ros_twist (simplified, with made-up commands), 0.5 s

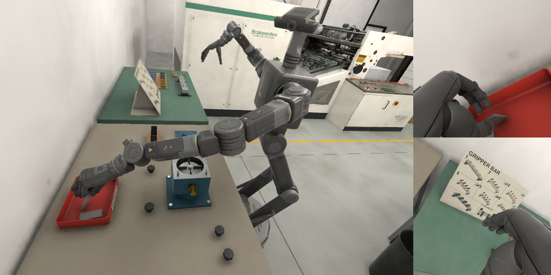R 333 -385 365, 0 0 -100, 100 0 0, 96, tips 15 -12 123, 21 106 124, 4 106 125, -13 107 122, -28 104 102. L 713 495 72, 33 15 -93, -85 -38 -36, 17, tips 15 -31 124, 24 -63 126, 6 -63 125, -10 -40 66, -21 -39 60. Base. Camera 373 945 641, -5 -84 -54, -99 -2 13

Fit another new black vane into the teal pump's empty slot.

right_twist: {linear: {x: 0.000, y: 0.000, z: 0.000}, angular: {x: 0.00, y: 0.00, z: 0.00}}
right_gripper: {position: 0.096}
right_thumb: {thumb_x: 0.000, thumb_y: 0.000, thumb_z: 0.000}
right_index: {index_x: 0.000, index_y: 0.000, index_z: 0.000}
right_middle: {middle_x: 0.000, middle_y: 0.000, middle_z: 0.000}
right_ring: {ring_x: 0.000, ring_y: 0.000, ring_z: 0.000}
right_little: {little_x: 0.000, little_y: 0.000, little_z: 0.000}
left_twist: {linear: {x: -0.006, y: -0.020, z: 0.072}, angular: {x: -0.02, y: 0.05, z: -0.09}}
left_gripper: {position: 0.016}
left_thumb: {thumb_x: 0.000, thumb_y: 0.000, thumb_z: 0.000}
left_index: {index_x: 0.000, index_y: 0.002, index_z: 0.000}
left_middle: {middle_x: 0.000, middle_y: 0.000, middle_z: 0.000}
left_ring: {ring_x: 0.000, ring_y: 0.000, ring_z: 0.000}
left_little: {little_x: 0.000, little_y: 0.000, little_z: 0.000}
cmd_vel: {linear: {x: 0.000, y: 0.000}, angular: {z: 0.000}}
